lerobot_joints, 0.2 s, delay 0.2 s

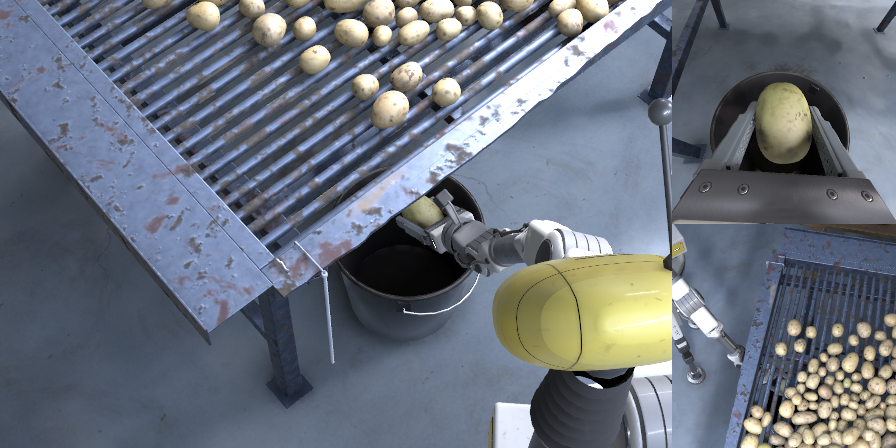R joints -10 119 20 35 135 24 4, 632 275 393, 63 49 -60, 61 -79 -1, 62. Torso joints 212. Camera -406 273 2154, 49 7 -87, 9 -100 -3
{"j1.pos": -10.3, "j2.pos": 119.3, "j3.pos": 20.4, "j4.pos": 35.4, "j5.pos": 135.0, "j6.pos": 23.9, "j7.pos": 4.4, "grip.pos": 78, "t1.pos": 211.8}

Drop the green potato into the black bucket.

{"j1.pos": -10.0, "j2.pos": 118.7, "j3.pos": 20.4, "j4.pos": 36.5, "j5.pos": 135.7, "j6.pos": 24.1, "j7.pos": 3.6, "grip.pos": 66, "t1.pos": 172.4}
